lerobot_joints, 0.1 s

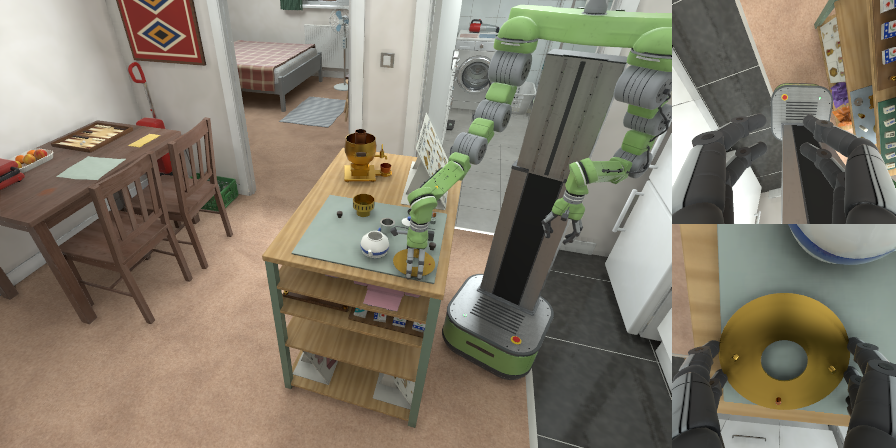R joints 3 23 30 30 149 99 -63, 609 -232 878, 1 0 -100, -87 -49 0, 126, tips 19 -77 144, 18 76 144, -18 78 144, -18 -75 144. L joints -21 -45 25 126 132 132 -117, 236 134 935, 0 0 -100, 0 -100 0, 40, tips 18 28 146, 18 -28 146, -18 -28 146, -18 28 146. Torso joints 844. Base. Camera 1587 211 1794, -63 -51 -58, -62 78 -2
{"right_j1.pos": 3.0, "right_j2.pos": 23.3, "right_j3.pos": 30.0, "right_j4.pos": 30.0, "right_j5.pos": 149.0, "right_j6.pos": 99.5, "right_j7.pos": -62.9, "right_grip.pos": 100, "right_thumb_x.pos": 18.5, "right_thumb_y.pos": -77.0, "right_thumb_z.pos": 144.5, "right_index_x.pos": 18.4, "right_index_y.pos": 75.7, "right_index_z.pos": 144.1, "right_middle_x.pos": -18.4, "right_middle_y.pos": 77.6, "right_middle_z.pos": 144.2, "right_ring_x.pos": -18.4, "right_ring_y.pos": -74.8, "right_ring_z.pos": 144.1, "left_j1.pos": -21.1, "left_j2.pos": -45.3, "left_j3.pos": 24.9, "left_j4.pos": 125.6, "left_j5.pos": 131.6, "left_j6.pos": 132.4, "left_j7.pos": -117.4, "left_grip.pos": 32, "left_thumb_x.pos": 18.4, "left_thumb_y.pos": 28.2, "left_thumb_z.pos": 146.4, "left_index_x.pos": 18.4, "left_index_y.pos": -27.8, "left_index_z.pos": 146.3, "left_middle_x.pos": -18.4, "left_middle_y.pos": -27.8, "left_middle_z.pos": 146.3, "left_ring_x.pos": -18.4, "left_ring_y.pos": 27.8, "left_ring_z.pos": 146.3, "t1.pos": 843.6, "forward.pos": 0.0, "left.pos": 0.0, "turn_left.pos": 0.0}

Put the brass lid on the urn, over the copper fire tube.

{"right_j1.pos": 3.1, "right_j2.pos": 23.2, "right_j3.pos": 29.9, "right_j4.pos": 30.1, "right_j5.pos": 149.2, "right_j6.pos": 99.1, "right_j7.pos": -62.9, "right_grip.pos": 90, "right_thumb_x.pos": 18.5, "right_thumb_y.pos": -64.5, "right_thumb_z.pos": 147.9, "right_index_x.pos": 18.4, "right_index_y.pos": 56.1, "right_index_z.pos": 150.5, "right_middle_x.pos": -18.4, "right_middle_y.pos": 54.7, "right_middle_z.pos": 151.1, "right_ring_x.pos": -18.4, "right_ring_y.pos": -54.2, "right_ring_z.pos": 150.7, "left_j1.pos": -21.2, "left_j2.pos": -45.2, "left_j3.pos": 25.0, "left_j4.pos": 125.5, "left_j5.pos": 131.5, "left_j6.pos": 132.5, "left_j7.pos": -117.4, "left_grip.pos": 32, "left_thumb_x.pos": 18.4, "left_thumb_y.pos": 28.0, "left_thumb_z.pos": 146.3, "left_index_x.pos": 18.4, "left_index_y.pos": -27.5, "left_index_z.pos": 146.3, "left_middle_x.pos": -18.4, "left_middle_y.pos": -27.5, "left_middle_z.pos": 146.3, "left_ring_x.pos": -18.4, "left_ring_y.pos": 27.5, "left_ring_z.pos": 146.3, "t1.pos": 843.4, "forward.pos": -0.1, "left.pos": 0.0, "turn_left.pos": 0.0}
